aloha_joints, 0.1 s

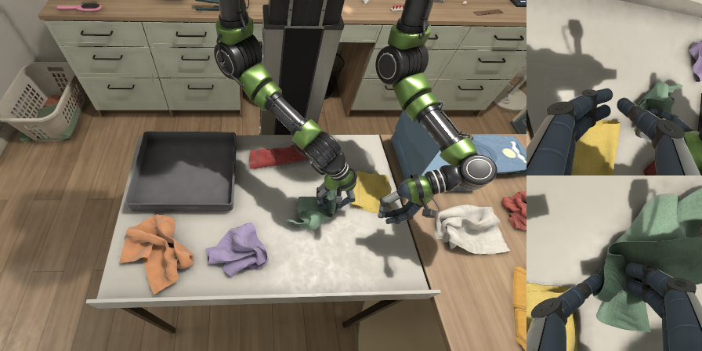R joints -43 -2 78 28 -41 125, 384 87 31, 14 0 -99, -18 -98 -3, 29, tips 0 -24 145, 12 23 147, -12 22 146. L joints 22 3 80 61 -105 59, 470 208 116, 17 -42 -89, -18 -90 39, 6, tips 0 12 146, 12 -11 147, -12 -11 147. Torso joints 801. Base. Camera 828 -177 868, -55 5 -83, 4 100 3
[0.378, 0.048, 1.393, 1.063, -1.834, 1.033, 0.05, 0.000, 0.012, 0.146, 0.012, -0.011, 0.147, -0.012, -0.011, 0.147, -0.744, -0.027, 1.364, 0.491, -0.723, 2.183, 0.23, 0.000, -0.024, 0.145, 0.012, 0.023, 0.147, -0.012, 0.022, 0.146, 0.801, 0.000, 0.000, 0.000]

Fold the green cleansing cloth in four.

[0.367, 0.022, 1.442, 1.032, -1.829, 1.055, 0.22, 0.000, 0.025, 0.146, 0.012, -0.024, 0.147, -0.012, -0.024, 0.147, -0.747, -0.035, 1.395, 0.477, -0.742, 2.202, 0.24, 0.000, -0.024, 0.145, 0.012, 0.024, 0.147, -0.012, 0.023, 0.146, 0.800, 0.000, 0.000, 0.000]
